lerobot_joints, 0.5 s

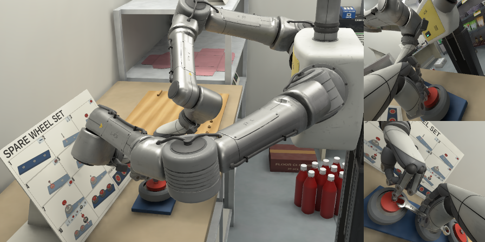R joints 112 9 -97 97 -109 83 -56, 481 143 76, 5 -4 -100, 98 -18 6, 9, tips 16 37 134, 25 62 135, 7 62 135, -11 47 60. L joints 59 68 -58 101 141 -80 -81, 494 232 76, -24 -25 -94, 46 82 -33, 0, tips 23 -48 87, 18 -52 135, 7 -47 81, -11 -44 71. Torso joints 658. Base. Camera 186 1227 708, 20 -89 -41, -98 -20 -4
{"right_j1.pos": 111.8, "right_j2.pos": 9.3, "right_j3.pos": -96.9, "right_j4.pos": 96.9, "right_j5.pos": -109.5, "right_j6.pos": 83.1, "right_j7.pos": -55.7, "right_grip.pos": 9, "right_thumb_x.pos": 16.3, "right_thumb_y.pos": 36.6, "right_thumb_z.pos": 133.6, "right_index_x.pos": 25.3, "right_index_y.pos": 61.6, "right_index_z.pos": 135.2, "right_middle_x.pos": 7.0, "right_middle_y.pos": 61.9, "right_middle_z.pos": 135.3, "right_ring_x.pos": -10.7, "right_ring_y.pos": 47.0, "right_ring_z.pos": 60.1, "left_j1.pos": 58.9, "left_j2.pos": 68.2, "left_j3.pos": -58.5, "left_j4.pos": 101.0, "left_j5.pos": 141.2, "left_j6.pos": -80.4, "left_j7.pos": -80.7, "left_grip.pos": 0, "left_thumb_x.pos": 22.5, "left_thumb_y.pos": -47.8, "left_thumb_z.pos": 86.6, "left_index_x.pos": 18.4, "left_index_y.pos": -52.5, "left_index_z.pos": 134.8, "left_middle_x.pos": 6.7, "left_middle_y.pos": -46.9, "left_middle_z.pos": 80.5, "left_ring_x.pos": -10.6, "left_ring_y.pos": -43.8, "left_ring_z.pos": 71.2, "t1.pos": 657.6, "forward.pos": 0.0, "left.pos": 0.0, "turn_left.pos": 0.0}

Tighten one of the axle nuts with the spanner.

{"right_j1.pos": 111.9, "right_j2.pos": 7.8, "right_j3.pos": -96.8, "right_j4.pos": 94.8, "right_j5.pos": -109.3, "right_j6.pos": 83.0, "right_j7.pos": -57.3, "right_grip.pos": 0, "right_thumb_x.pos": 12.2, "right_thumb_y.pos": 50.5, "right_thumb_z.pos": 128.9, "right_index_x.pos": 24.2, "right_index_y.pos": 55.1, "right_index_z.pos": 132.9, "right_middle_x.pos": 6.6, "right_middle_y.pos": 56.6, "right_middle_z.pos": 133.0, "right_ring_x.pos": -10.6, "right_ring_y.pos": 46.3, "right_ring_z.pos": 60.4, "left_j1.pos": 58.6, "left_j2.pos": 67.9, "left_j3.pos": -58.8, "left_j4.pos": 100.8, "left_j5.pos": 140.7, "left_j6.pos": -80.2, "left_j7.pos": -81.0, "left_grip.pos": 0, "left_thumb_x.pos": 22.3, "left_thumb_y.pos": -48.0, "left_thumb_z.pos": 86.7, "left_index_x.pos": 18.3, "left_index_y.pos": -50.8, "left_index_z.pos": 133.9, "left_middle_x.pos": 6.7, "left_middle_y.pos": -46.8, "left_middle_z.pos": 80.4, "left_ring_x.pos": -10.5, "left_ring_y.pos": -43.8, "left_ring_z.pos": 71.1, "t1.pos": 656.7, "forward.pos": 0.0, "left.pos": -0.2, "turn_left.pos": 0.0}
